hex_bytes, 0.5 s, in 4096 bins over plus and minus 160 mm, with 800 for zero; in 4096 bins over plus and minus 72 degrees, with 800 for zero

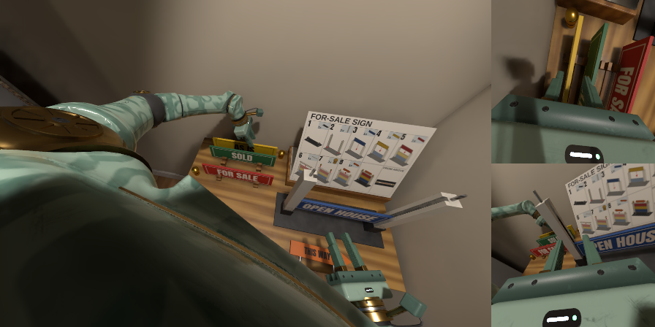R 234 453 58, -6 18 98, 97 23 1, 36. L 30 592 494, 39 92 -9, -21 -1 -98, 37. Base. Head 38 58. Camera 717, 0 85 53, 100 0 0

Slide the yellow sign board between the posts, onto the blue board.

800800800800800800AD57D97BAA1C81A7FE7EFAAA800800800800800
